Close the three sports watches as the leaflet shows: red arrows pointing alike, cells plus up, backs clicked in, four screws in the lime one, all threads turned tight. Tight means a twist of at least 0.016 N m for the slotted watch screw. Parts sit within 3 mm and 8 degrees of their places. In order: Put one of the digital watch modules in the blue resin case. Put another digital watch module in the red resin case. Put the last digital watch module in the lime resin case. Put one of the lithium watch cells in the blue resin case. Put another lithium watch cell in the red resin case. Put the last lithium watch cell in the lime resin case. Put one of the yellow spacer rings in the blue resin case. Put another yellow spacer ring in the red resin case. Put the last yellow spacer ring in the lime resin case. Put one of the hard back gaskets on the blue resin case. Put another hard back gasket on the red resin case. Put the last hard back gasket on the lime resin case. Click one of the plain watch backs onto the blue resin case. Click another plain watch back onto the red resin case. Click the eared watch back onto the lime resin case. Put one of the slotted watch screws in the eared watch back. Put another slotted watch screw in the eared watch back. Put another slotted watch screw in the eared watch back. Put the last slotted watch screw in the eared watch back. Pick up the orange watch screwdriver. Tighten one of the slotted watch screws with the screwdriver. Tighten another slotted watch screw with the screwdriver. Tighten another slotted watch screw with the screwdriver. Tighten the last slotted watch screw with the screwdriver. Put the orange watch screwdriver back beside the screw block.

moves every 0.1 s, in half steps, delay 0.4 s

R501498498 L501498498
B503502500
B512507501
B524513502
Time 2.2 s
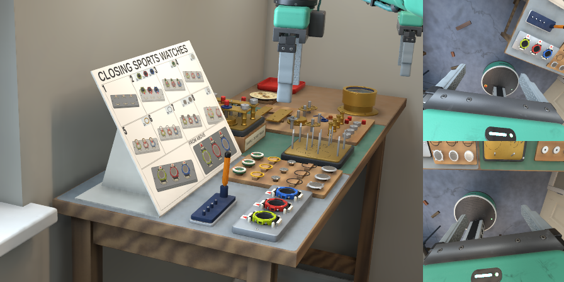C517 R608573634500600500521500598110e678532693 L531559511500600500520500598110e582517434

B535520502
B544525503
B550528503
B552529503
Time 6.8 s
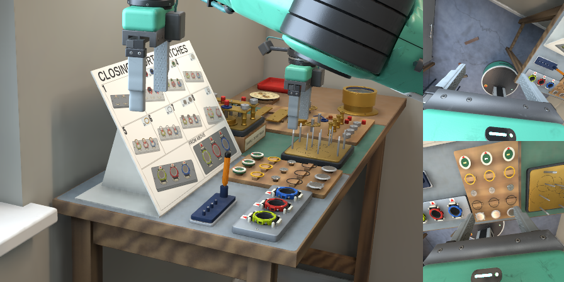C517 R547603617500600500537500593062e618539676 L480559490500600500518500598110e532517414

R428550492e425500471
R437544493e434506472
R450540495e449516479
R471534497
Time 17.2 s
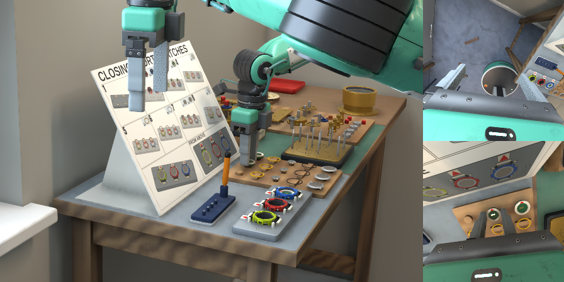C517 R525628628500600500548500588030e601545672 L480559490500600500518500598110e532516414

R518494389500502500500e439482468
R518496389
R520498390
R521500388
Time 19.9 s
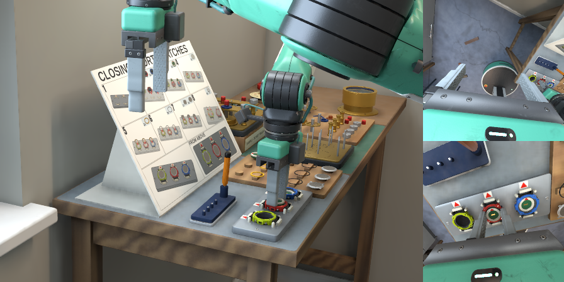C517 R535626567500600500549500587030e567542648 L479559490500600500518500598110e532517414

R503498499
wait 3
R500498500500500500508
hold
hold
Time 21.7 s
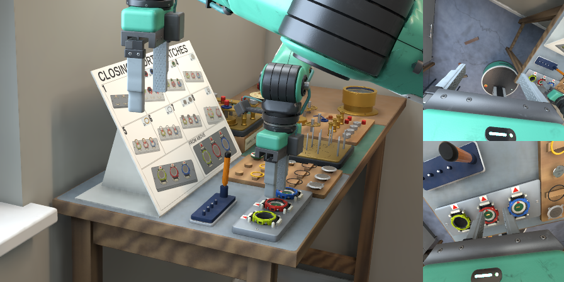C517 R535622576500600500549500587038e576540657 L479559490500600500518500598110e532517414

R495500610502504501500
R495498610
R498498610500504500500e557508522
R497498607e551504518
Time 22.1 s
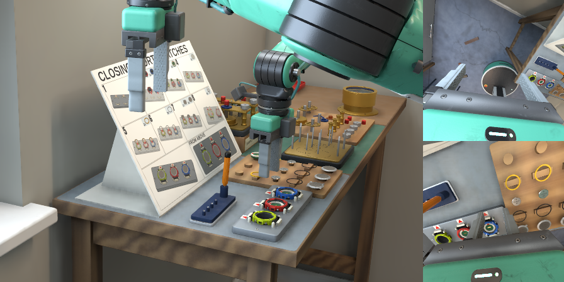C517 R533622603500600500552500586038e594541668 L480559490500600500518500598110e532517414

R497502600503502499500e541506514
R496506587503502499500e532506510
R497512561502502501500
R500514536
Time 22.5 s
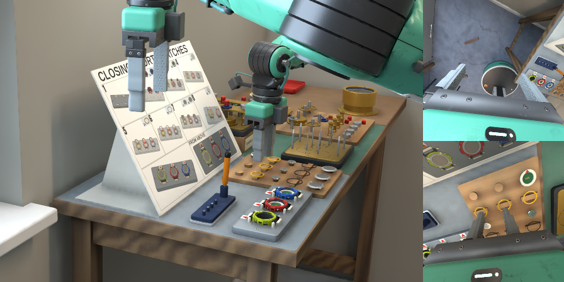C517 R532622627500600499554501584038e608543674 L480559490500600500518500598110e532517414

R501510513
R502502501
R501498498
hold
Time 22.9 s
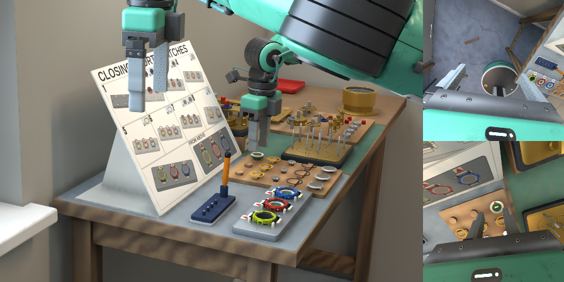C517 R531625641500600500555500584038e614545676 L480559490500600500518500598110e532517414

hold
hold
hold
R501496496
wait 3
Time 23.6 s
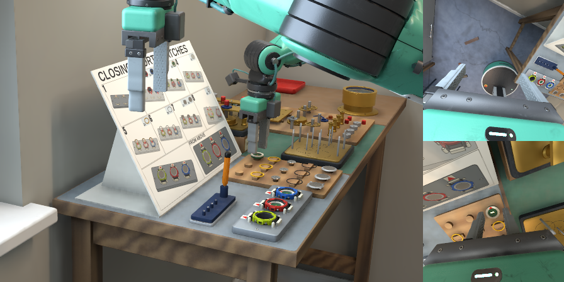C517 R531625641500600500555500584038e614545676 L480559490500600500518500598110e532517415

R502506497
R502514497
R503514499
R503508499
R501502498
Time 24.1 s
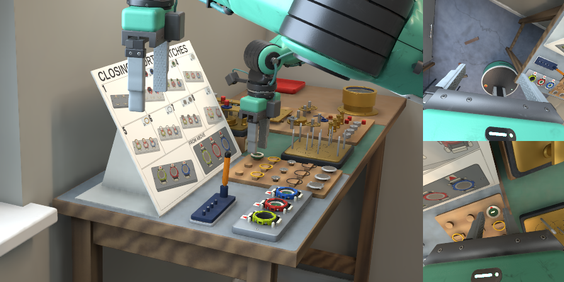C517 R531626641500600500555500584038e613545676 L480559490500600500518500598110e532517414

hold
hold
R501498498500500500489
hold
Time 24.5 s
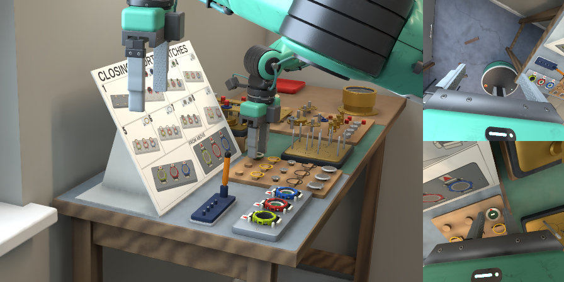C517 R531628641500600500555500584038e613546676 L480559490500600500518500598110e532517414

hold
hold
hold
hold
R503484492
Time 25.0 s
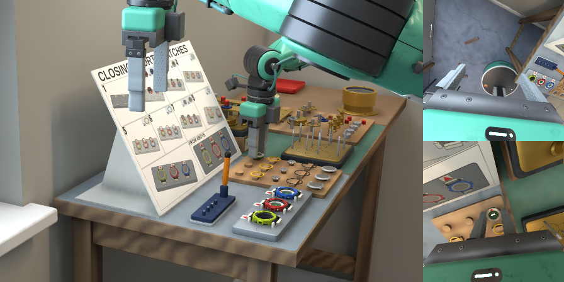C517 R531628641500600500555500584029e613546676 L480559490500600500518500598110e532517414

R502470479
R499466451
R499472424
R497482406e446484483
R498490397500502500500e435486478
R497496394e428484470
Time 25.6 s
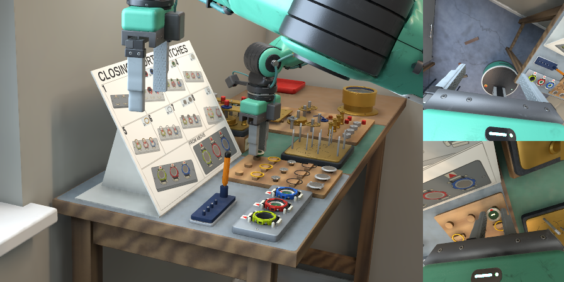C517 R531624638500600500555500584029e611545676 L480559490500600500518500598110e532517414

R498500392
R497498394
R497496394
R499498395
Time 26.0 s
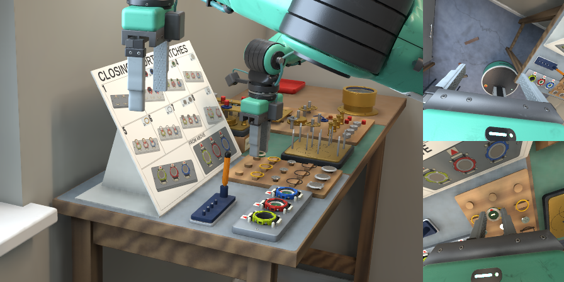C517 R530621615500600501556500583029e599541671 L479559490500600500518500598110e532517414

R499498395e423494450
R499498395e421492441
R497498394e421494434
R498500397498500499500e427498433
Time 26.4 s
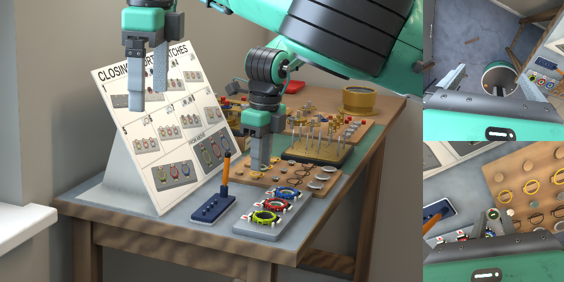C517 R529621592500600501556500583029e584540662 L480559490500600500518500598110e532517414

R498500400
R498500407
R499504420
R500508444
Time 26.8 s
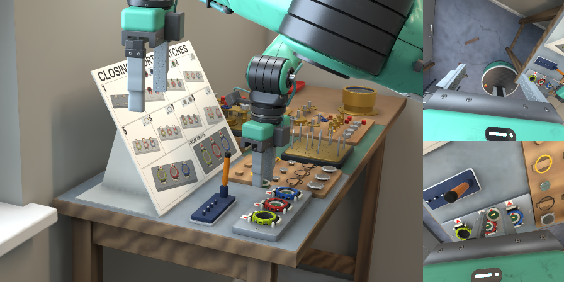C517 R529621570500600501556499583029e567539649 L479559490500600500518500598110e532517414

R501510467499502502500
R503506485
R502502497
hold
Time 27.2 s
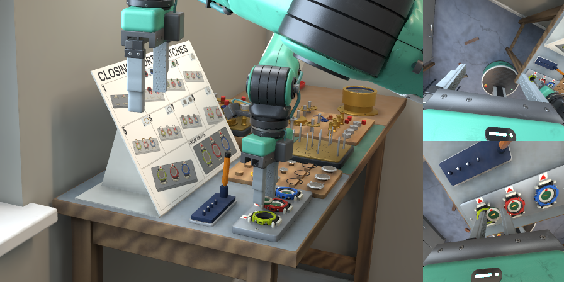C517 R528623553500600501556499583029e557540636 L479559490500600500518500598110e532517414

hold
hold
hold
R503498502
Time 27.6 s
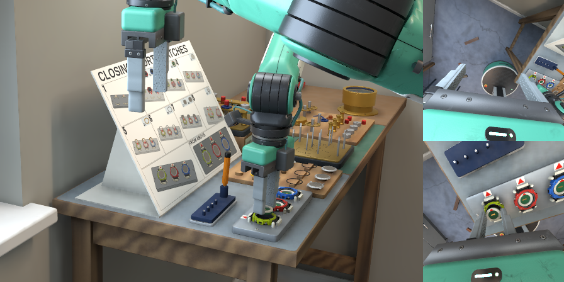C517 R528624550500600500556500583029e555541634 L479559490500600500518500598110e532517414

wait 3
R502508501500498500500
R501516503
R503514502
R502508501
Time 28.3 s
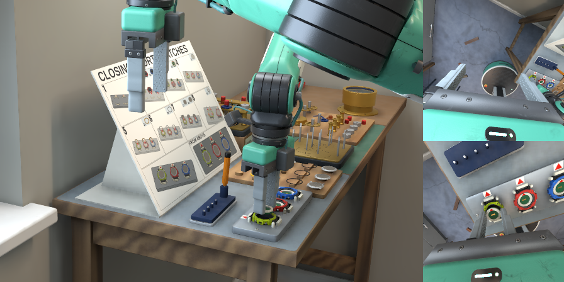C517 R528624551500600500556500583029e556541634 L479559490500600500518500598110e532517414

hold
R502502501
hold
hold
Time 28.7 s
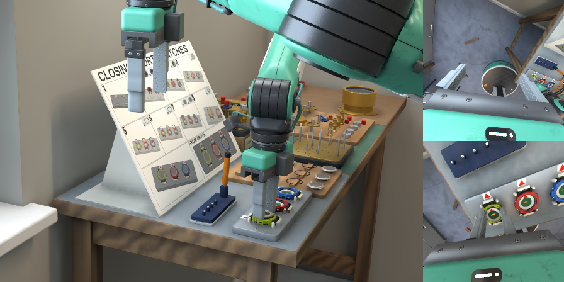C517 R528626551500600500556500583030e555542634 L479559490500600500518500598110e532517414

R502498501
hold
hold
hold
R503498499500500500509
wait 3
R502500501
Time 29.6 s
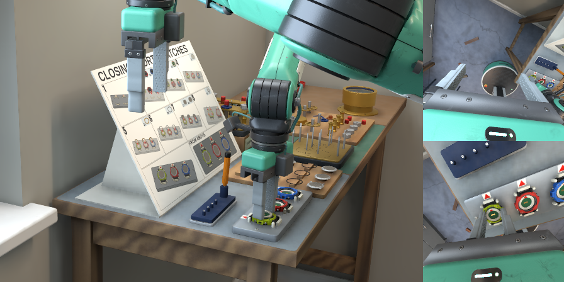C517 R528626551500600500556500583035e555542634 L479559490500600500518500598110e532517414

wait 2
R504486508
R507476522500498500500
R512476550500494500500
R517482577500492500489
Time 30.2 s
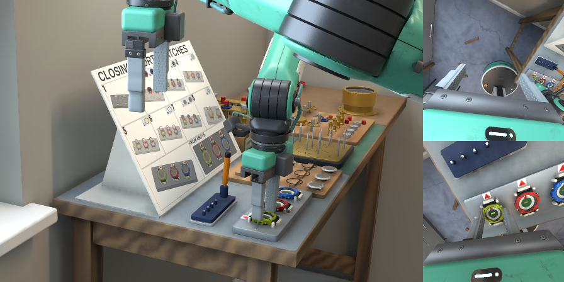C517 R528626551500600500556500583038e555542634 L480559490500600500518500598110e532517414

R519490596500492500500
R519496603500492500500e573498574
R521500604500490500500e578498570
R522498602500490500500e581504565
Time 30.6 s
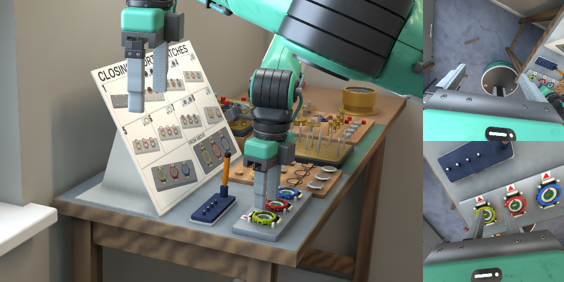C517 R530622561500600500553500585038e562540643 L479559490500600500518500598110e532517414

R523498601502490501500e583506559
R520498598502490501500e580504550
R518504590501492498500
R516510576501494498500
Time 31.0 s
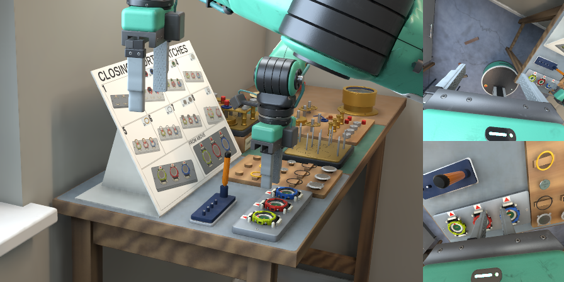C517 R534622583500600500546500589027e580540660 L480559490500600500518500598110e532517414

R511516551
R506520526502498501500
R503514509
hold
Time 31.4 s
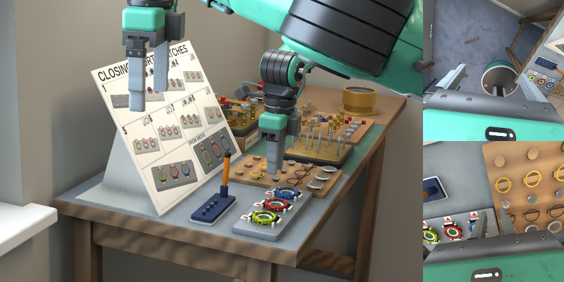C517 R538624604500600500540500591027e596542670 L480559490500600500518500598110e532517414

hold
hold
hold
hold
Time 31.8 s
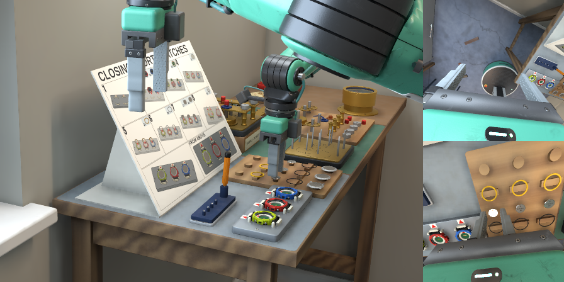C517 R538626607500600500540500592027e599544671 L480559490500600500518500598110e532517414

R501498496
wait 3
R503504499
R504510501
R504510501
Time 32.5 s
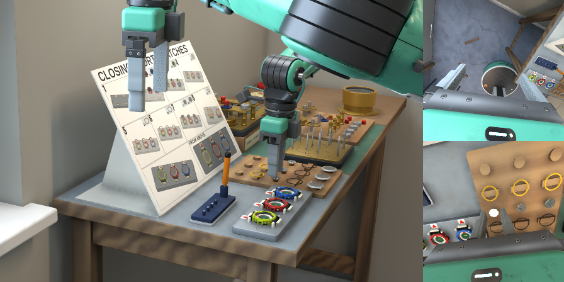C517 R538626606500600500540500592027e598544671 L479559490500600500518500598110e532517414

R503508499
hold
hold
R501498498500500500490
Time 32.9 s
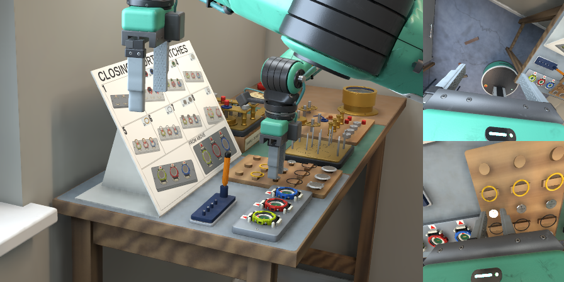C517 R539628606500600500540500592027e598544671 L480559490500600500518500598110e532517414

hold
hold
hold
hold
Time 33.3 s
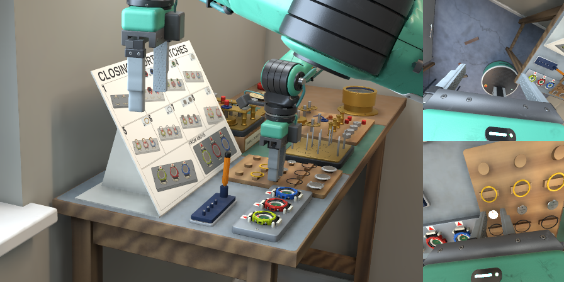C517 R539629606500600500540500592022e598545671 L480559490500600500518500598110e532517414

hold
R502480497
R503464485
R508464452
R513476421e446482473
R513488410e433482464
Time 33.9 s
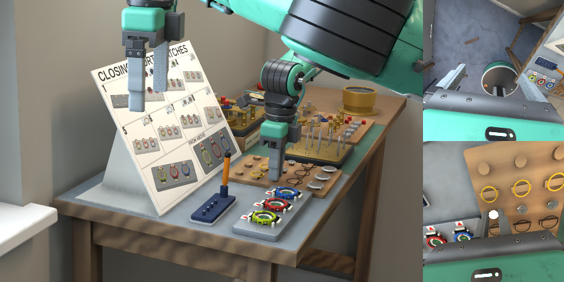C517 R538627606500600500540500592019e598544671 L479559490500600500518500598110e532517414

R513498414
R511506437
R509512462
R506510485
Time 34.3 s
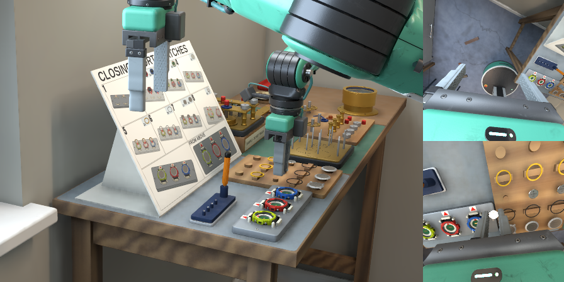C517 R541622590500600501540499592019e589541666 L479559490500600500518500598110e532517414

hold
hold
hold
hold
